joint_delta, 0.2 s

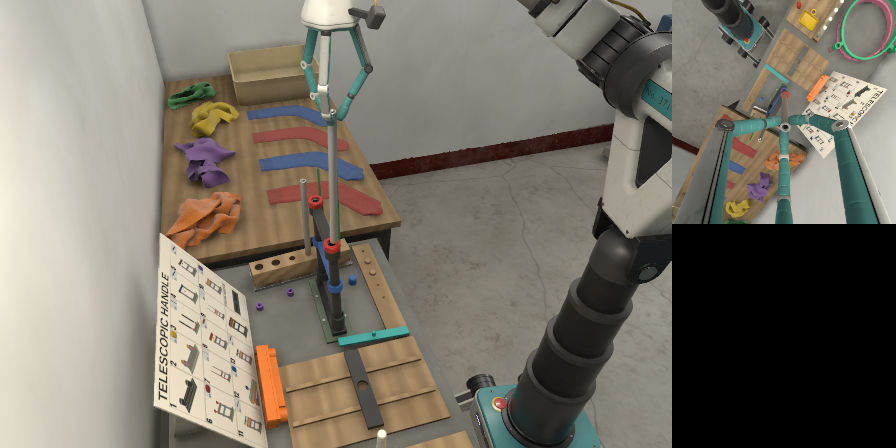R joints 125 31 -98 95 120 -97 52, 554 -106 584, 0 0 -100, 98 21 0, 11, tips 0 -11 199, 11 7 199, -10 6 198. Torso joints 473. Base. Camera 610 594 951, -6 -76 -65, -100 10 -2

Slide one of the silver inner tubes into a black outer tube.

R498497500496499500498489t500505499i492496497m507498498 B500500500
